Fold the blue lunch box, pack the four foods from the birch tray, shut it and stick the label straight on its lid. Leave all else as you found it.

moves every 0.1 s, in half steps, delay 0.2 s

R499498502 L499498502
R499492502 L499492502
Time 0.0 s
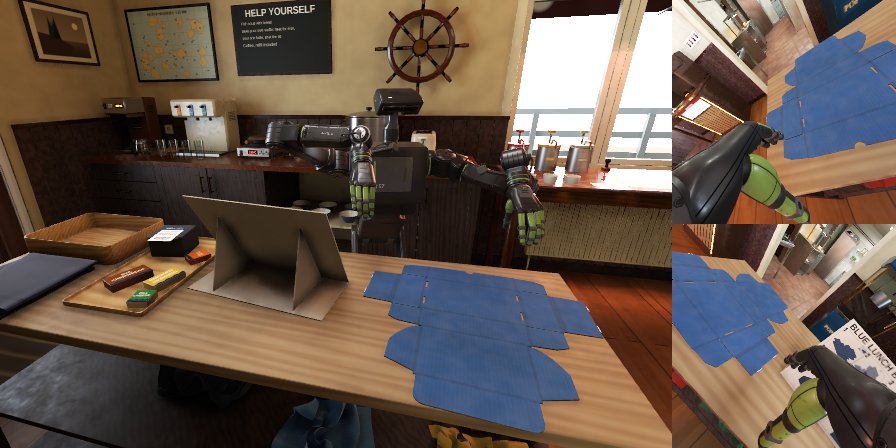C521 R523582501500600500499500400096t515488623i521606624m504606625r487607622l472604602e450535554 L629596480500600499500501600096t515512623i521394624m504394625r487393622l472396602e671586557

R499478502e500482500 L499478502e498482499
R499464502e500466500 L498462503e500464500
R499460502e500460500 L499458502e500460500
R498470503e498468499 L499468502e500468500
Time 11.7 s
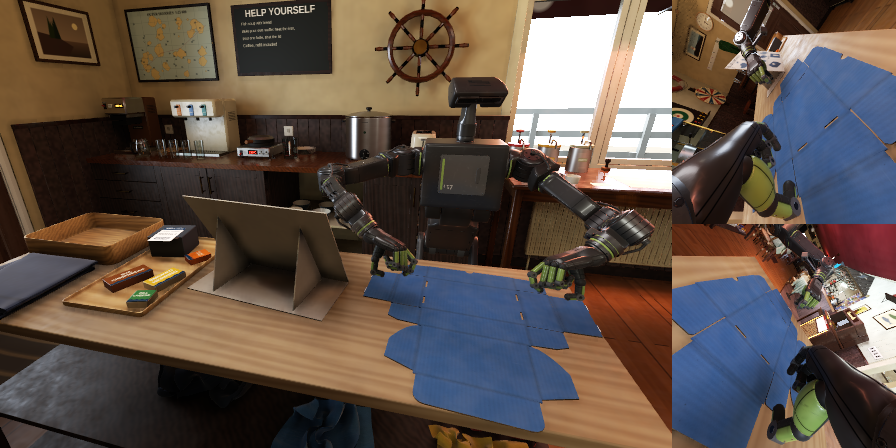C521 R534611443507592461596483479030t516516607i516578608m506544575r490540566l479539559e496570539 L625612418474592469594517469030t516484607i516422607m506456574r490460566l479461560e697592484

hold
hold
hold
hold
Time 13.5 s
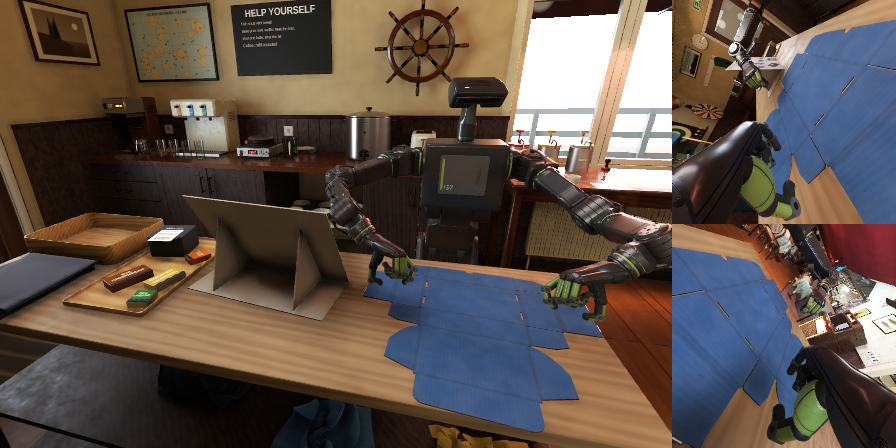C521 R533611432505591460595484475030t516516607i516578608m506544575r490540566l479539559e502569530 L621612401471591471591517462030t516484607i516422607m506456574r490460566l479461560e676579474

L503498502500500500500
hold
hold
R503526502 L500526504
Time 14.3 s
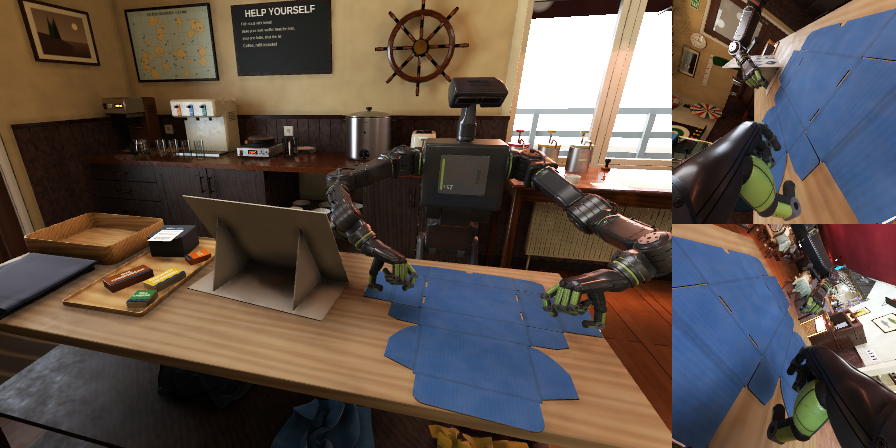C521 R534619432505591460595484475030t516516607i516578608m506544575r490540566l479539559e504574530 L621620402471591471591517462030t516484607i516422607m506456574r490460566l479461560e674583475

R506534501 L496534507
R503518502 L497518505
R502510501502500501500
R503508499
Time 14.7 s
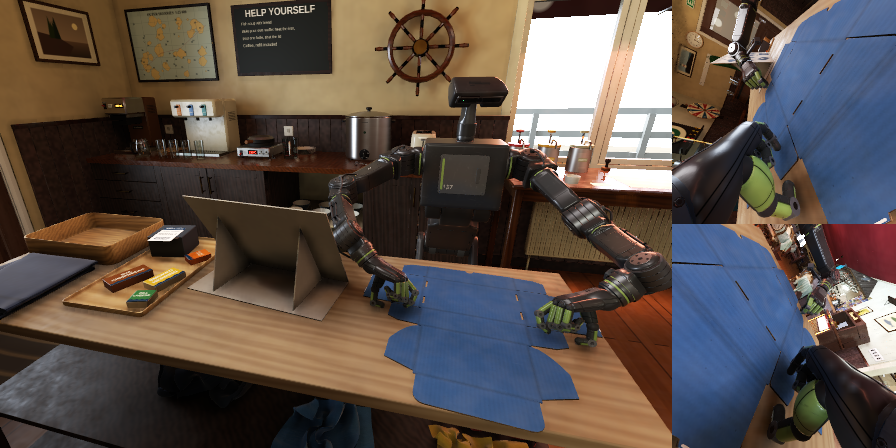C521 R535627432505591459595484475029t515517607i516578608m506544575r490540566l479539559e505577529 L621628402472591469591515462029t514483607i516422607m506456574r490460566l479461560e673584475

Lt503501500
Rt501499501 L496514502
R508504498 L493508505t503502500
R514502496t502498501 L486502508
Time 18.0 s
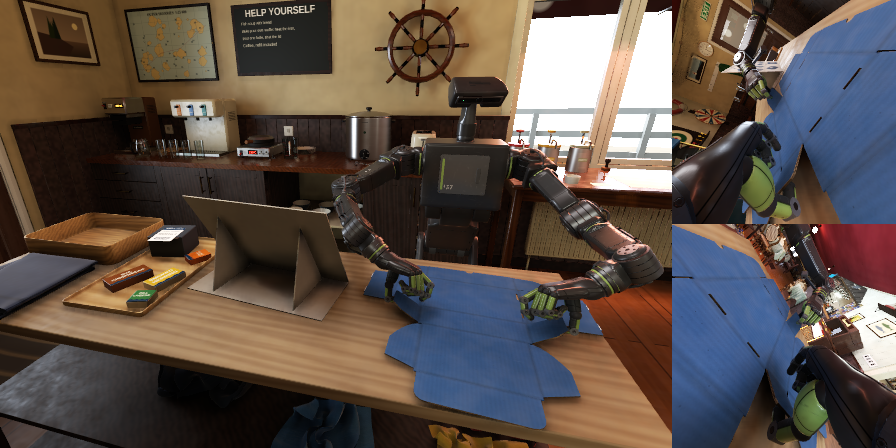C521 R546616428515589457594474479030t516516607i516578608m506544575r490540566l479539559e508574525 L609616406461589475587526459030t516484607i516422607m506456574r490460566l479461560e671584475

R556482483494492483500 L446480522506508517500
R557500484492492482500 L446500522507508520500
R555520488494492483500t499501500 L449520521505508519500
R550534489496494484500 L456536521504506516500
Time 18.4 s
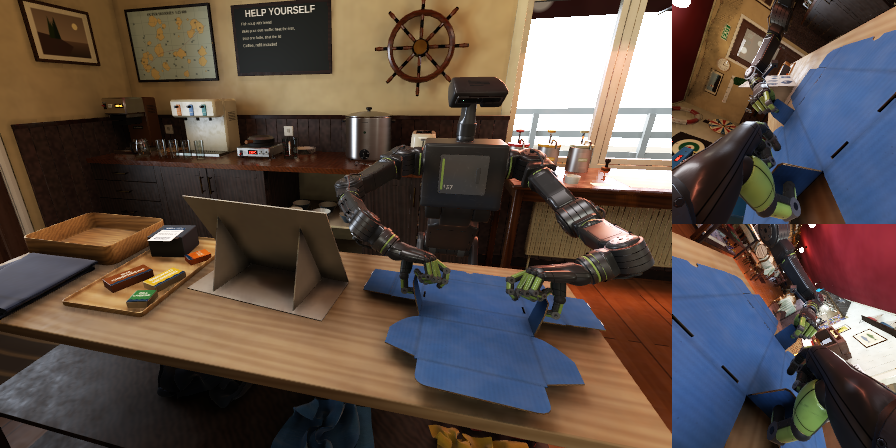C521 R557611425527585455592463485031t516515607i516578608m506544575r490540566l479539559e513578521 L599612410451585481582537456030t516485607i516422607m506456574r490460566l479461560e665583475

R537544491496496486500 L468542516504504514500t500499500
R524544495496496491500 L481538512502504508500e444456498
R512528500 L492518509e460458498
R503508502 L501502507500500500500e484482500
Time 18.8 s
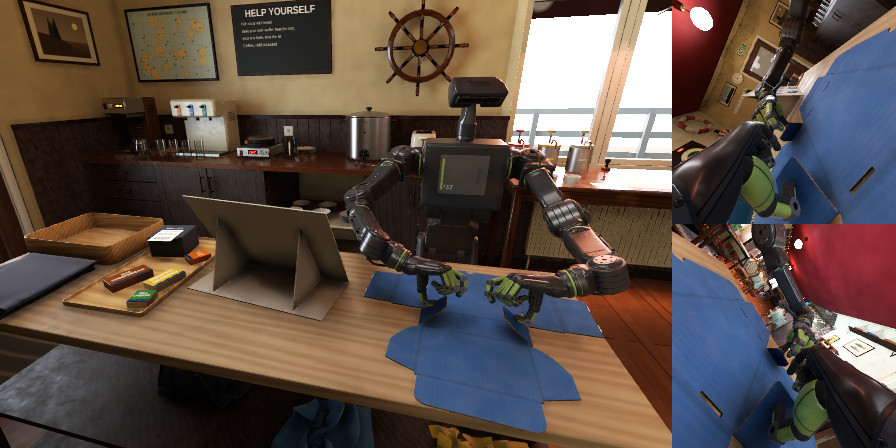C521 R566619422539580454587452491029t515517607i516578608m506544575r490540566l479539559e521586518 L590619413440579486575548454029t516484607i516422607m506456574r490460566l479461560e654580476

R501498503t501499500
hold
Lt501501500
Rt501499500
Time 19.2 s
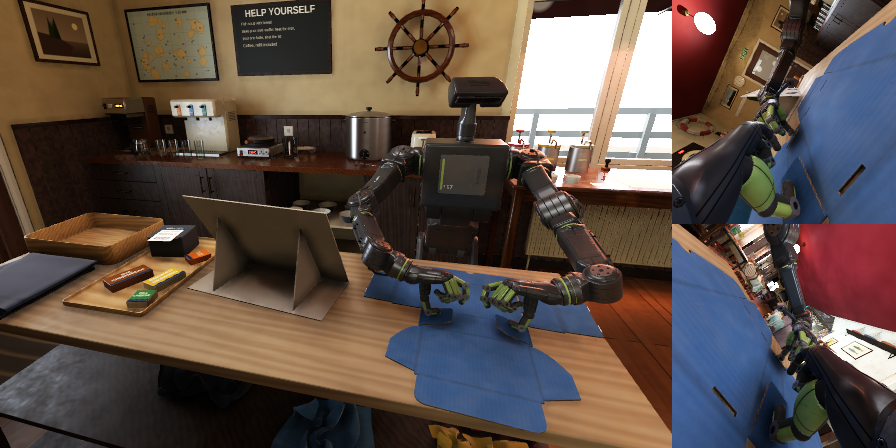C521 R567622422540579453587451492030t515516607i516578608m506544575r490540566l479539559e522587518 L589621414440579487574549454029t516483607i516422607m506456574r490460566l479461560e652578476

hold
R502504504495500501500 L501506505495498501500e530546503
R505510507488502505500 L500514512489498503500e557584514
R506514510485502505500e483512513 L503520518486500504500
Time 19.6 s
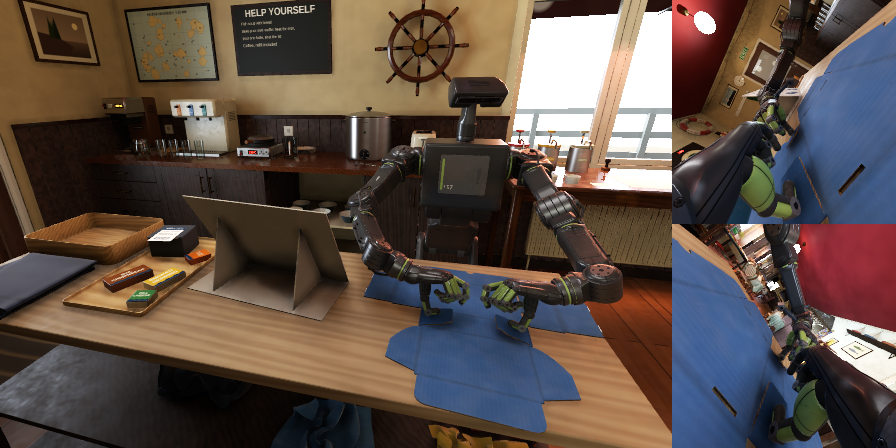C521 R567622422540579453587451492030t516516607i516578608m506544575r490540566l479539559e521587518 L589621414440579486574548454030t516484607i516422607m506456574r490460566l479461560e655581476

R505506512488502505500 L505506515487500502500
R494472510497502505500t503499500 L512472507494498499500t503501500
R482436508501504505500t504499500 L519436499499496495500t504501500
R477412508503504506500 L524414495499496493500t502501500
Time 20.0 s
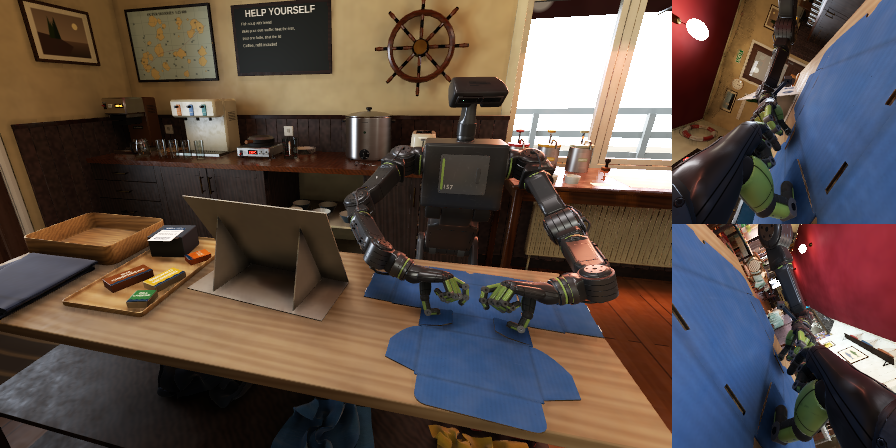C521 R567621423535577446589456494030t515516607i516578608m506544575r490540566l479539559e516587522 L590621415440577478575544450029t515484607i516422607m506456574r490460566l479461560e665593479

R474418513505504507500t500499500 L528416495499496490500t500501500
R463432516506506510500t499500500e471444511 L538432490498494487500t499500500
R448454519508508514500 L553456484497492485500
R429476524511510518500 L571476476498490480500
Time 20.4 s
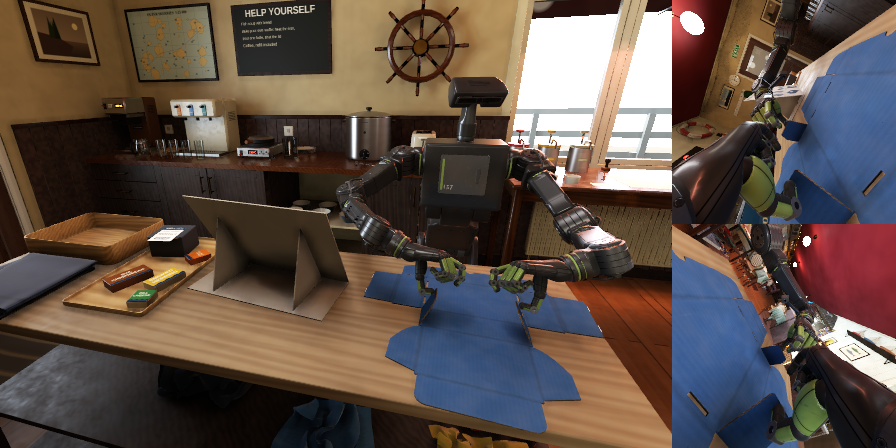C521 R560605426527580447592462489030t517516607i516578608m506544575r490540566l479539559e509576524 L597605413447581475580538453030t517484607i516422607m506456574r490460566l479461560e671587476

R422496527511510520500 L579496474497488477500
R427516527510510519500 L575516478498488478500
R437534526509508517500e481488521 L567534483498492480500
R446552522509506512500e488502516 L556552486497494485500
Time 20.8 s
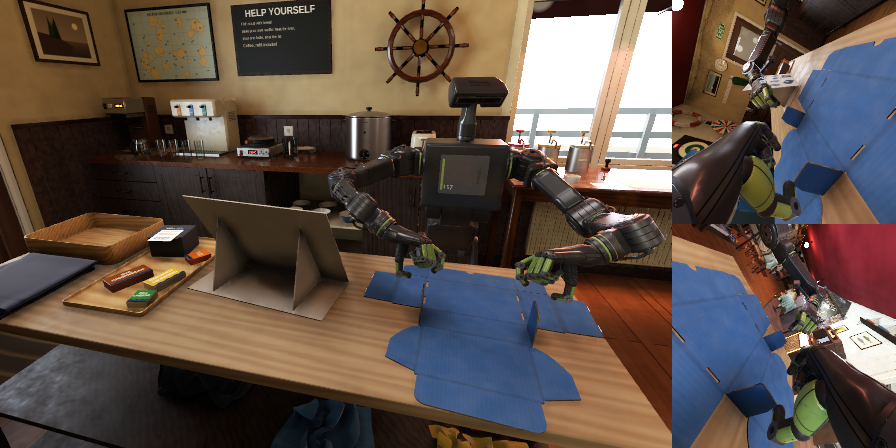C521 R544604431512587452595476480030t516516607i516578608m506544575r490540566l479539559e503569530 L613604407462588470588524459030t516484607i516422607m506456574r490460566l479461560e678583476

R458554517507506508500 L545556489499496490500
R480536511 L524534495500498496500
R495508504501500503500
L500496504
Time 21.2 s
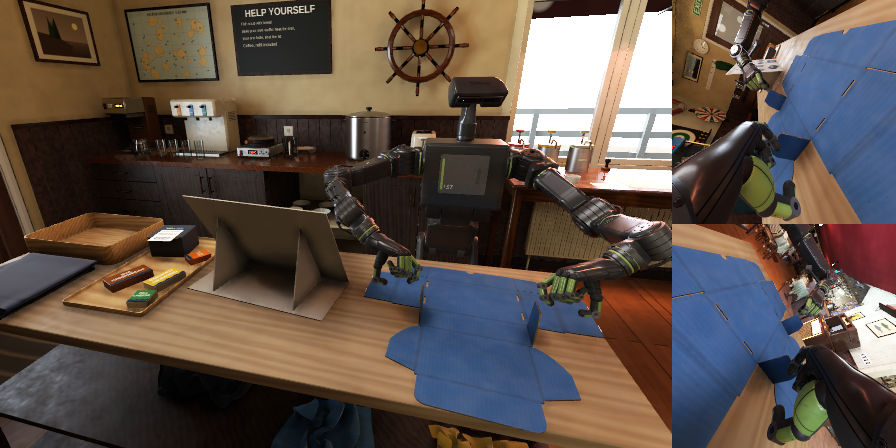C521 R535614434504590456595483475030t516516607i516578608m506544575r490540566l479539559e500570533 L623614404470590468591516462030t516484607i516422607m506456574r490460566l479461560e681585476

hold
hold
hold
hold
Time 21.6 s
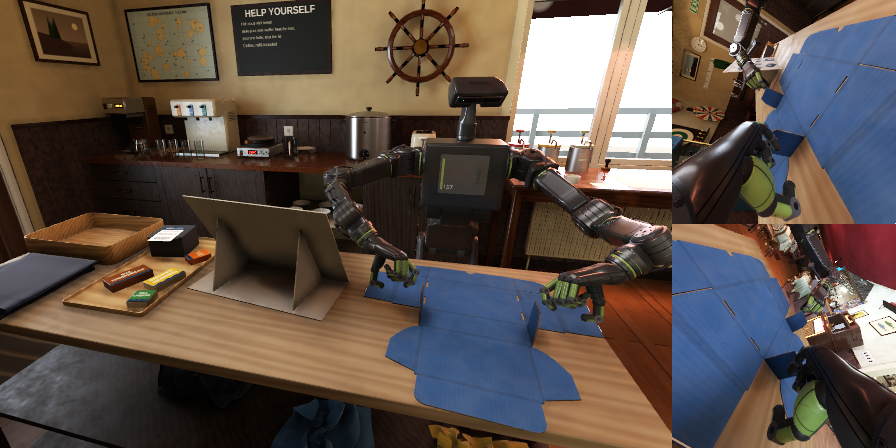C521 R535614434504590456596484475030t516516607i516578608m506544575r490540566l479539559e500570533 L623614404471590468591516462030t516484607i516422607m506456574r490460566l479461560e682585477

hold
L501496503
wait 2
R502530501 L501532503
R503562502 L502564501
R503566502 L502568501
R502546504 L502546504
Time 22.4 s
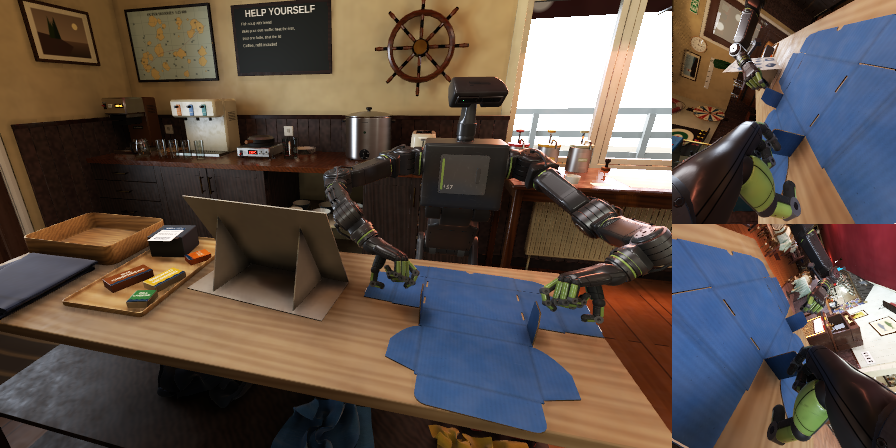C521 R535619434504590456596484475030t516516607i516578608m506544575r490540566l479539559e501574533 L623619404471590468591516462030t516484607i516422607m506456574r490460566l479461560e681587477

R504524516500500500500 L506524517501498498500
R509506528503500499500 L508506530504498498500
R507500532505498499500e489492512 L509500537505498499500
R505500528505498499500 L505500540505498499500
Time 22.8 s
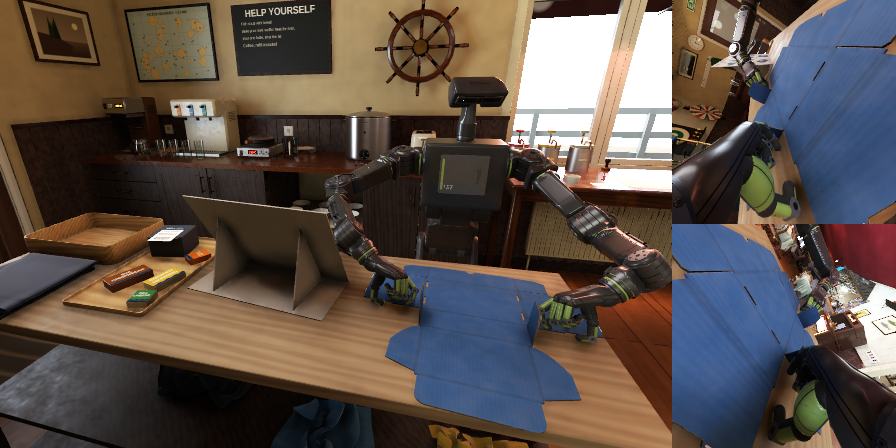C521 R536627436504590457595484475030t515516607i516578608m506544575r490540566l479539559e500577535 L623628406471590468591516462030t515484607i516422607m506456574r490460566l479461560e683592479

R501500526505496499500 L503500539505496499500
R501500526506496497500 L506500538507496499500
R501500526506496497500t502500500 L505500540507496499500t502500500
R502500529505496499500 L505500540507496499500
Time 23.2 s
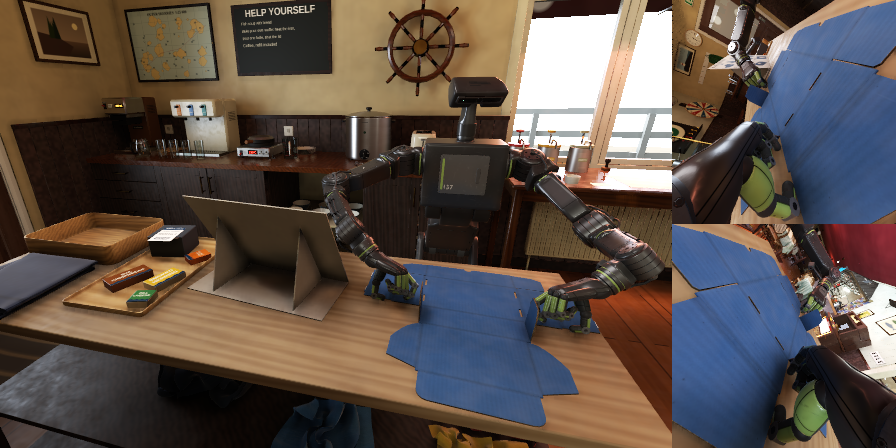C521 R537627442506592460596484477030t515516607i516578608m506544575r490540566l479539559e498576537 L624628414474592471592515465030t515484607i516422607m506456574r490460566l479461560e690597483

R502500529505496499500 L505500540505496499500
R501496526506498497500t502499500 L504494537505498499500t502501500
R501472519508498498500 L503472527507498499500
R503446515508500498500 L503446518510498499500
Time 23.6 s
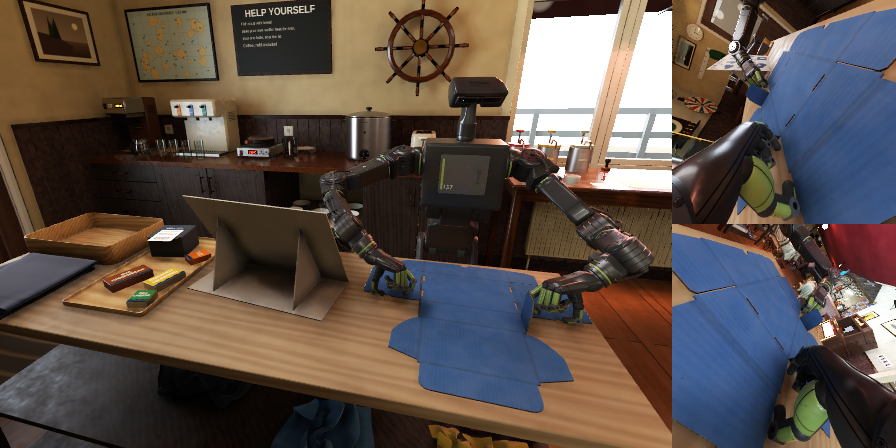C521 R537627447508593465596484479029t515517607i516578608m506544575r490540566l479539559e496575540 L626628422476593474594515468029t516484607i516422607m506456574r490460566l479461560e696599487

R509428528508500498500t499500500e487460511 L508428530510500499500t499500500
R514426547511500497500 L513426549511500497500e531472499
R520442566512500495500 L520444566514500496500
R520466578514500496500 L523468577515500497500
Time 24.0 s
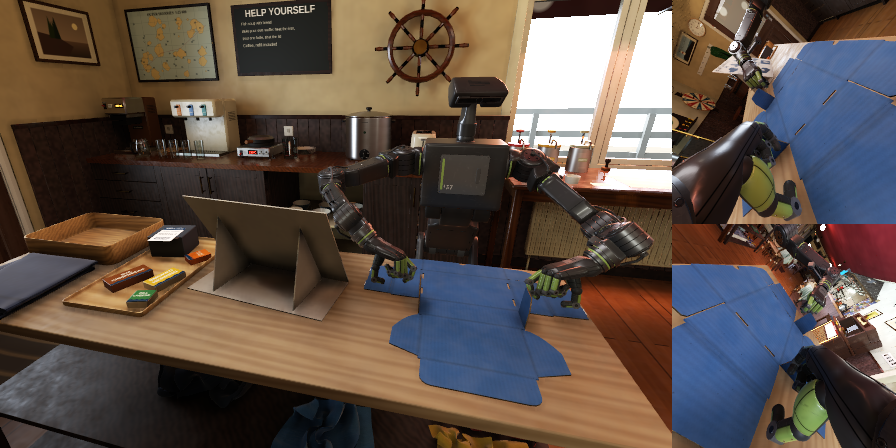C521 R538614454510595472596483478030t516516607i516578608m506544575r490540566l479539559e493568544 L627614429477596481594516470030t516484607i516422607m506456574r490460566l479461560e701595487

R520484585516500496500 L523486585515502497500
R521494588516500496500 L526494588516502496500
R522498591515500495500e482494552 L527498589516500496500
R524498592515500495500e485490551 L526498591516500496500
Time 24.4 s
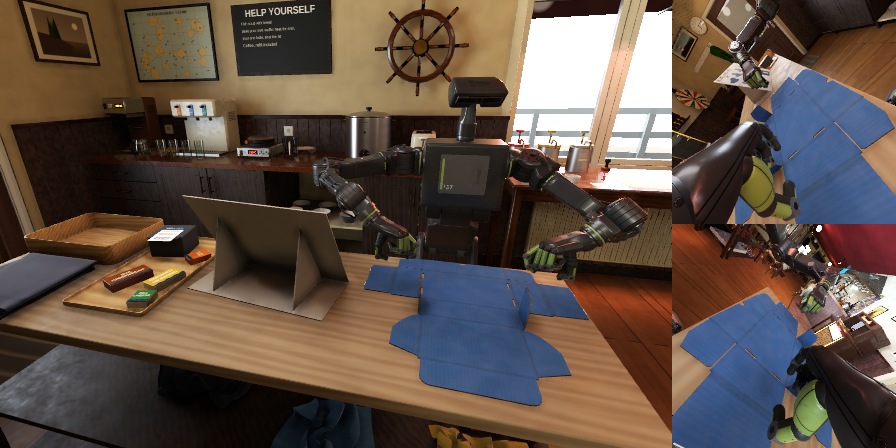C521 R543610473513598482596483476030t516516607i516578608m506544575r490540566l479539559e488566555 L633610447480598491595517472030t516484607i516422607m506456574r490460566l479461560e711595492

R524498592516500496500e486490552 L526498591516500496500
R521498584516500496500 L524498583515500497500
R513498554 L515498550510500499500
R505498519504498498500 L504500516
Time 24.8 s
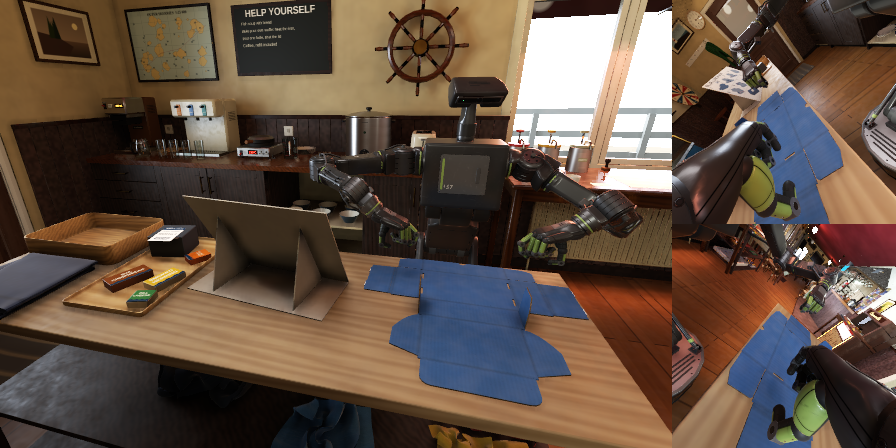C521 R547610490515598492595483474030t516516607i516578608m506544575r490540566l479539559e485564567 L638610465483599501595516474030t516484607i516422607m506456574r490460566l479461560e722594501

hold
hold
L502498501
hold
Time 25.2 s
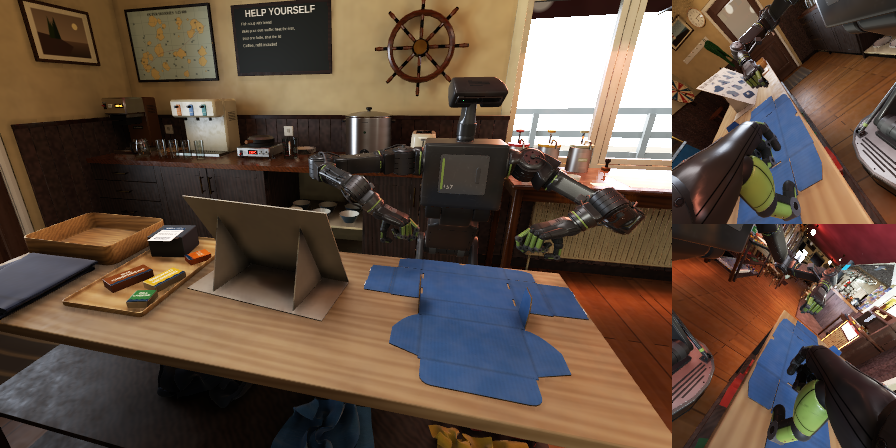C521 R549610495517598495595482474030t516516607i516578608m506544575r490540566l479539559e485564568 L639611469484599504595517474030t516484607i516422607m506456574r490460566l479461560e723594502

R502514501 L502514501
R505542499 L501542498502502501500
R508562498 L501562498
R508562498 L501562498
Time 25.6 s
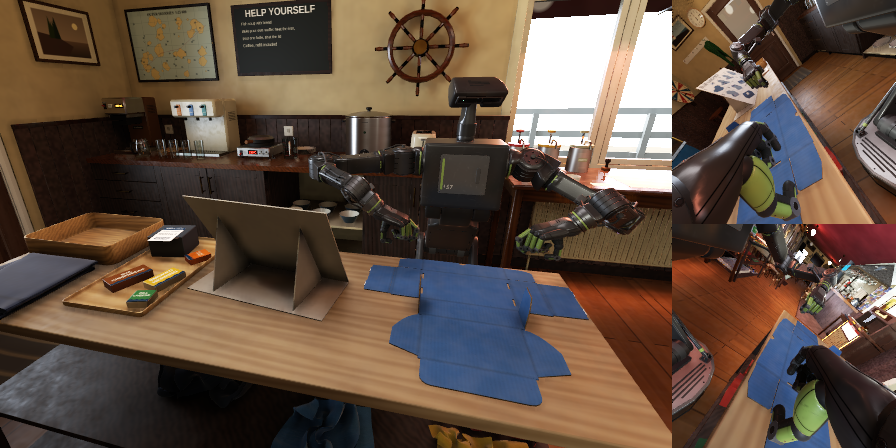C521 R549614494517598495595482474030t516516607i516578608m506544575r490540566l479539559e485565567 L640615469483599505595517474030t516484607i516422607m506456574r490460566l479461560e723595503

R509552500 L500554500
R508540502 L496542502
R512526500 L490526506
R521512496 L480510507
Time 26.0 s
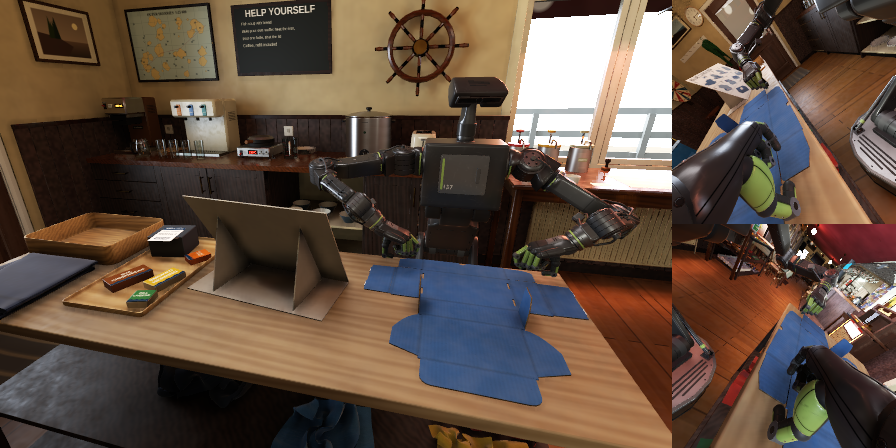C521 R551626494517598495595482474030t516516607i516578608m506544575r490540566l479539559e486570565 L639626468483598505595518474030t516484607i516422607m506456574r490460566l479461560e722600506

R529500494 L472504509
R532500493e506494473 L469504510
R525500493e505494480 L476504509
R518502497e503504490 L483504509
